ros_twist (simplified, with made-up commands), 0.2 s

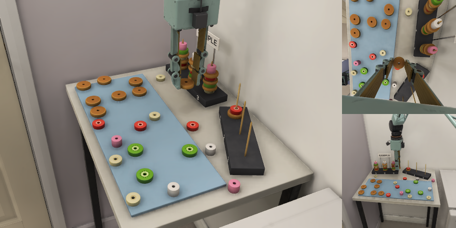R 496 -790 136, 1 1 -100, -4 -100 -1, 46. Camera -300 -356 659, 73 -36 -58, -42 -91 2

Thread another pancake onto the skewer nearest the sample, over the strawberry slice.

twist: {linear: {x: -0.117, y: -0.174, z: 0.072}, angular: {x: 0.00, y: 0.00, z: 0.00}}
gripper: {position: 0.046}
